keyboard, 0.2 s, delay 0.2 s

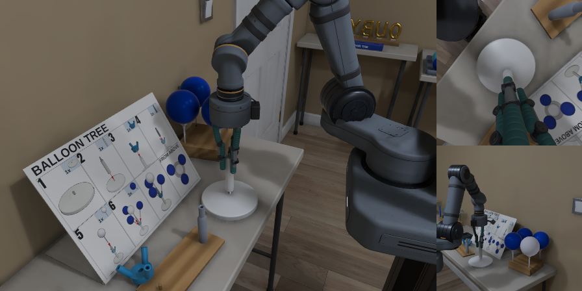R 26 535 754, 0 100 0, -53 0 -85, 21. Base. Camera 1440, 0 53 85, 100 1 0

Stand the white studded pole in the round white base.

> f2 x8
